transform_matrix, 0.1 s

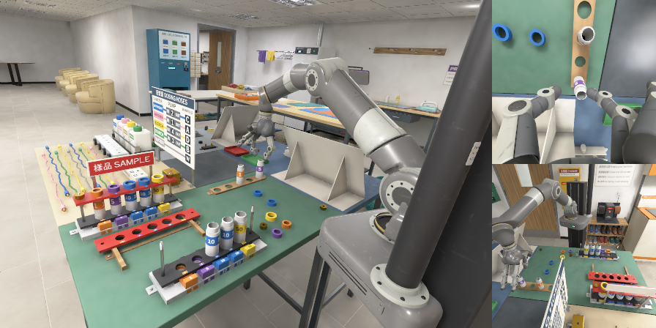R 771 55 944, 2 1 -100, 94 35 2, 46, tips 0 -35 176, 30 124 157, 0 33 178, -30 122 159. Base. Camera -275 549 1347, 86 -35 -37, -35 -94 8
matrix: -0.352 0.936 0.021 0.771 0.936 0.352 0.012 0.055 0.004 0.024 -1.000 0.944; gripper: 0.046; thumb: 0.000 -0.035 0.176; index: 0.030 0.124 0.157; middle: 0.000 0.033 0.178; ring: -0.030 0.122 0.159
base: 0.000 0.000 0.000

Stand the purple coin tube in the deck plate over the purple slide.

matrix: -0.351 0.936 0.032 0.792 0.936 0.351 0.011 0.040 -0.001 0.034 -0.999 0.935; thumb: 0.000 -0.036 0.176; index: 0.030 0.123 0.157; middle: 0.000 0.034 0.178; ring: -0.030 0.126 0.155
